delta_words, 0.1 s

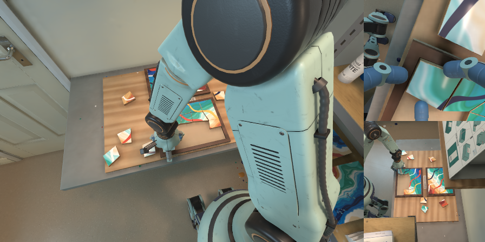R -53 649 242, -1 100 2, -13 -2 99, 50, tips 0 -29 136, 31 14 139, -32 14 139. Base. Camera 685, 0 87 49, 100 0 0

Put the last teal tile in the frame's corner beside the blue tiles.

R near 1 tipaway 0 open 11t500490505i503505502m497505502 B500500500
